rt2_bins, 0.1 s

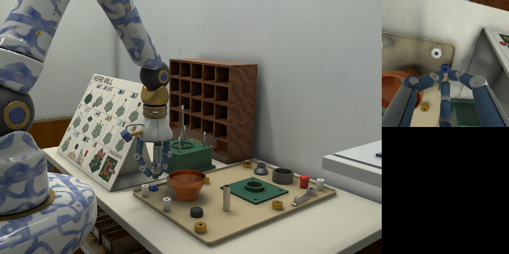R 420 87 874, 0 3 -100, 33 94 3, 11, tips 0 -12 147, 12 7 147, -12 7 146. Base. Camera -52 -717 1219, 57 79 -23, 81 -59 1

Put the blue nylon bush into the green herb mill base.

0 128 128 122 128 128 127 248 128 129 128 127 128 127 128 128 128 128 128 128
